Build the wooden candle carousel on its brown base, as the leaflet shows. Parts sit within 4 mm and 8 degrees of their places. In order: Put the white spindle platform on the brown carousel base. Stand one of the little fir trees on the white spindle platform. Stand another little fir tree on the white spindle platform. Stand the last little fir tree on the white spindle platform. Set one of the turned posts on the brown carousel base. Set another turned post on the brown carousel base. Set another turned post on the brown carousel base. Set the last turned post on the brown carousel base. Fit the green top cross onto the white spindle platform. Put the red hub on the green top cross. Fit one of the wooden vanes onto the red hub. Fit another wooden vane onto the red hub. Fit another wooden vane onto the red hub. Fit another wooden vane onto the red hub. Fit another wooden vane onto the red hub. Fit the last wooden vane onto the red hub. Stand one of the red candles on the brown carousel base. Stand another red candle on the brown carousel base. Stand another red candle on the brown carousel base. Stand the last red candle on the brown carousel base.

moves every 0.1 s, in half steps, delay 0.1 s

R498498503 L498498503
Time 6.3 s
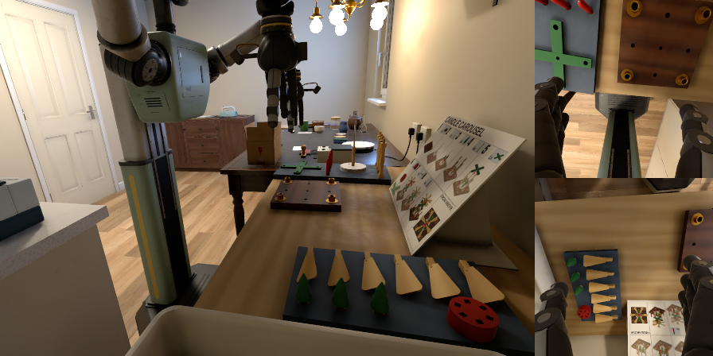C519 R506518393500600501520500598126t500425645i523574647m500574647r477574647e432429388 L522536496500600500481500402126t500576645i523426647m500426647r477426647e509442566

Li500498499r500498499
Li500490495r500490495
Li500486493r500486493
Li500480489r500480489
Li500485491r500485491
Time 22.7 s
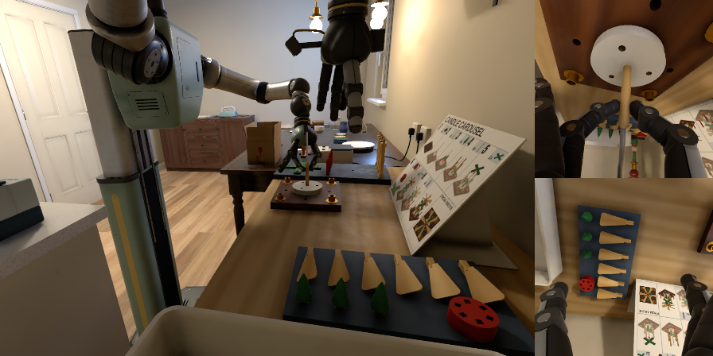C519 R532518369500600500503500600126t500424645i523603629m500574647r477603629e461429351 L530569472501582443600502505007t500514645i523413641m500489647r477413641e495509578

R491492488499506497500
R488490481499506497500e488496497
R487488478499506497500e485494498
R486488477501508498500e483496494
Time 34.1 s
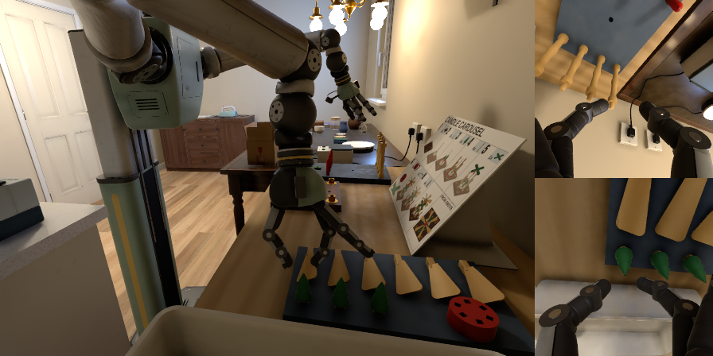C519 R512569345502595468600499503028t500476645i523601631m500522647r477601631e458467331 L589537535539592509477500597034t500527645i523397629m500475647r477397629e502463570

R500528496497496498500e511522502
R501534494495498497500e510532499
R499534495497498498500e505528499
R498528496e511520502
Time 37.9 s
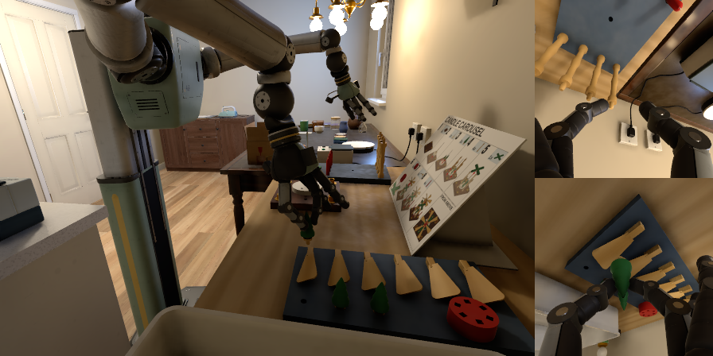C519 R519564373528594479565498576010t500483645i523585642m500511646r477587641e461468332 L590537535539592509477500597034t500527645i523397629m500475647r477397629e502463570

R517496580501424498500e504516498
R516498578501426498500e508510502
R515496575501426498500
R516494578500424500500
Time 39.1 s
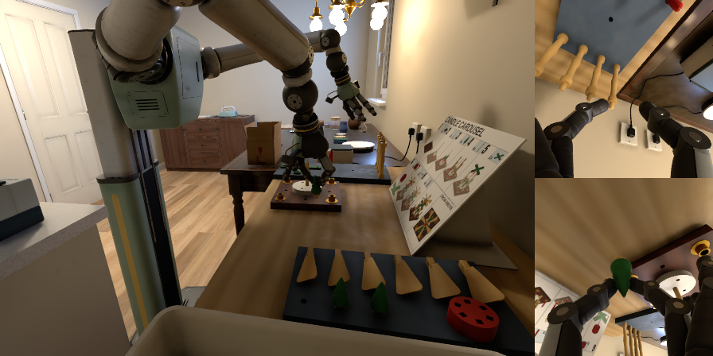C519 R531563425516594531415497553010t500484645i523585642m500512646r477587642e482466347 L590537535539592509477500597034t500527645i523397629m500475647r477397629e502463570

R520496582501426498500
R521496585499426497500
R520498590499424497500e573482610
R522498595501424498500
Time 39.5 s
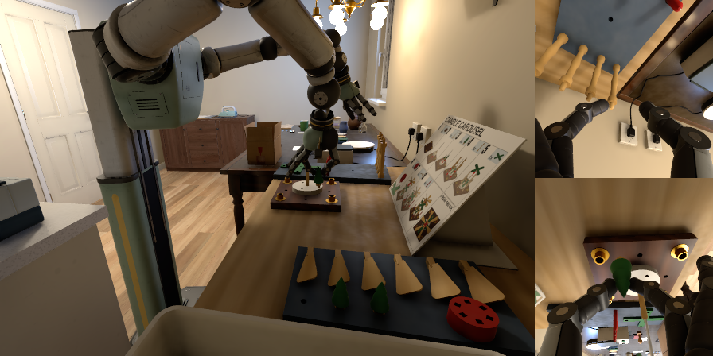C519 R535563444497594535400497498010t500484645i523585642m500512646r477587642e498462366 L590537535539592509477500597034t500527645i523397629m500475647r477397629e502463570

R525500594501430498500
R520504587501438498500
R514508569499454497500
R508516540498474499500
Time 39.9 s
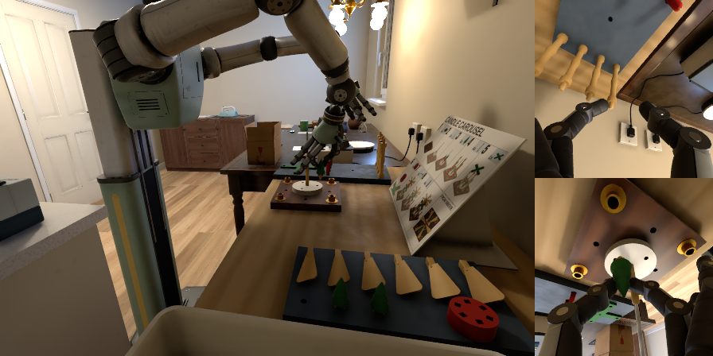C519 R540564464480593530413497450010t500484645i523585642m500512646r477587642e508461392 L590537535539592509477500597034t500527645i523397629m500475647r477397629e502463571

R502522515
R497516501
hold
hold
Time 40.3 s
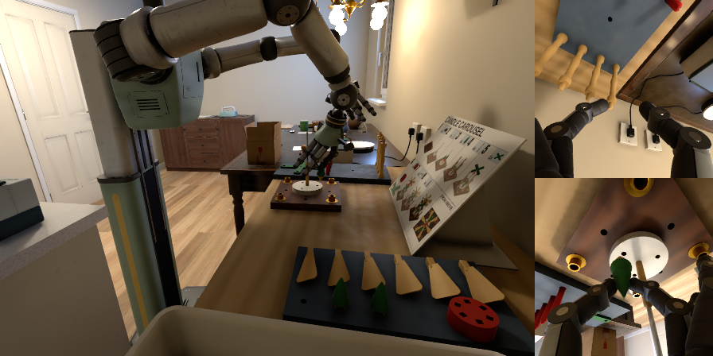C519 R540568468478594527417497444010t500484645i523585642m500512646r477587642e509463396 L590537535539592509477500597034t500527645i523397629m500475647r477397629e502463571

R498498499
hold
R492502502498500499500
R485506505494500499500
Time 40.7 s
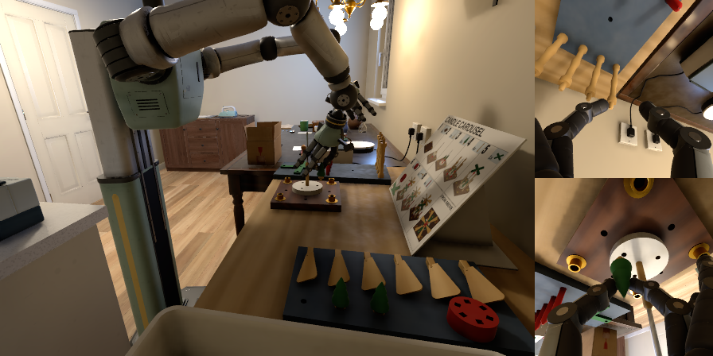C519 R540568468478594527417497444010t500484645i523585642m500512646r477587642e509463396 L590537535539592509477500597034t500527645i523397629m500475647r477397629e502463571

R487510506491500499500
R491510504493500500500
R496506500
hold
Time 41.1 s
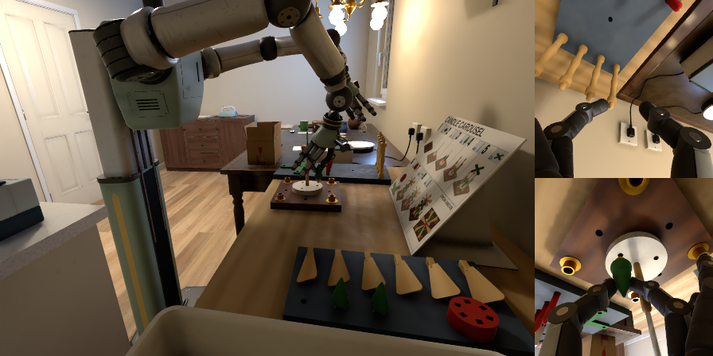C519 R538570469478595522417494444010t500484645i523585642m500512646r477587642e510464399 L589537535539592509477500597034t500527645i523397629m500475647r477397629e502463571

hold
hold
hold
hold
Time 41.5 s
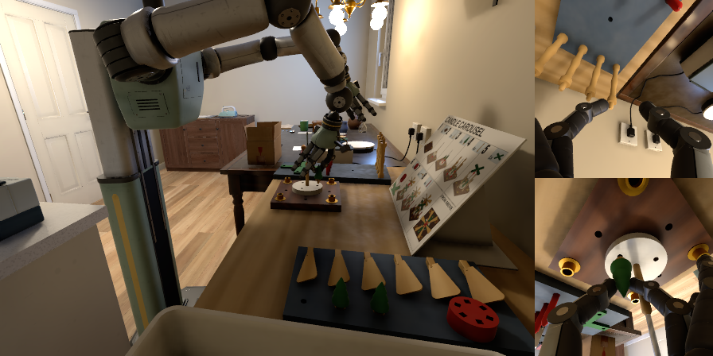C519 R538570469478595522417494444010t500484645i523585642m500512646r477587642e510464399 L590537535539592509477500597034t500527645i523397629m500475647r477397629e502463571

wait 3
R497502498
R497504498
R497504498
R497504498
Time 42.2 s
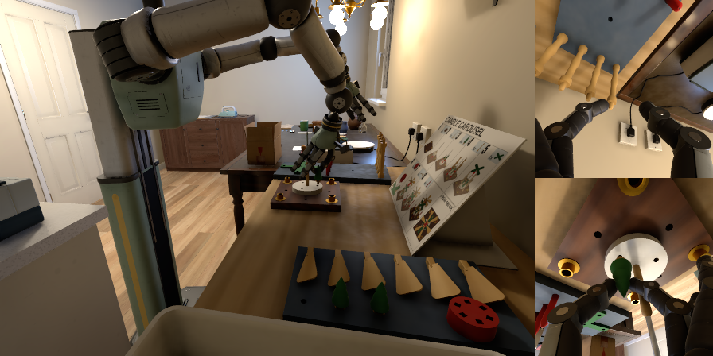C519 R538571469478595522417494444010t500484645i523585642m500512646r477587642e510464399 L590537535539592509477500597034t500527645i523397629m500475647r477397629e502463571

R497506498
R498506499
hold
hold
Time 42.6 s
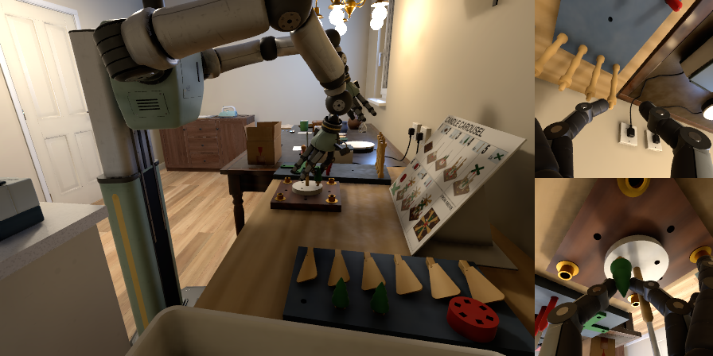C519 R538572469478595523417494444010t500484645i523585642m500512646r477587642e510465399 L590537535539592509477500597034t500527645i523397629m500475647r477397629e502463571

hold
R497504498
R497508498
R498508496
hold
